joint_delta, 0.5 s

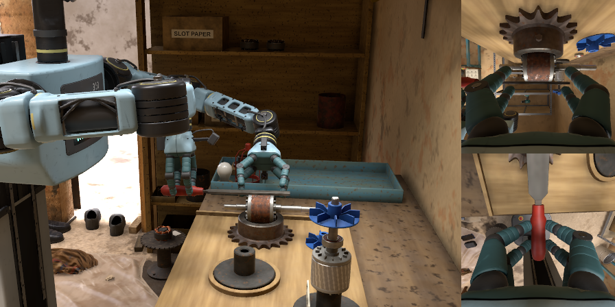R joints 95 -6 -94 101 -88 96 12, 303 82 923, 9 -18 -98, 7 -98 19, 15, tips 18 -15 129, 19 16 130, -19 18 130, -19 -17 130. L joints 59 64 -74 97 -42 53 8, 481 140 917, 6 -88 -46, 100 6 1, 80, tips 19 48 131, 19 -48 131, -19 -48 131, -19 48 131. Torso joints 657. Camera 605 -1007 1346, -16 94 -29, 98 17 0

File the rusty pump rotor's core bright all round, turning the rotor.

R455687529624417349455485t500532480i500453459m500452458r500547460 L589494461543367519659499t500500500i500500500m500500500r500500500
